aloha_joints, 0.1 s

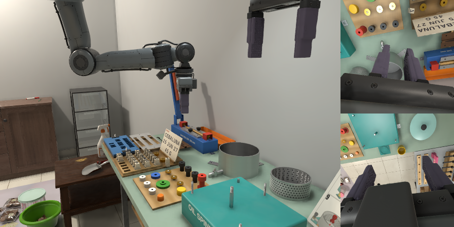R joints -27 118 4 127 -55 5 137, 340 -413 460, 0 0 -100, 0 -100 0, 94. L joints 4 0 -30 96 11 -99 -3, 406 58 257, 0 0 -100, 38 93 0, 30. Torso joints 734. Base. Camera -26 -740 455, 41 88 -23, 90 -43 -2
[0.063, -0.006, -0.529, 1.670, 0.193, -1.732, -0.049, 0.32, -0.475, 2.062, 0.068, 2.217, -0.956, 0.093, 2.383, 1.00, 0.734, 0.000, 0.000, 0.000]

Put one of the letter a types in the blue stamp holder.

[-0.044, 0.035, -0.445, 1.715, 0.090, -1.661, -0.239, 0.32, -0.475, 2.062, 0.068, 2.218, -0.956, 0.093, 2.384, 1.00, 0.734, 0.000, 0.000, 0.000]
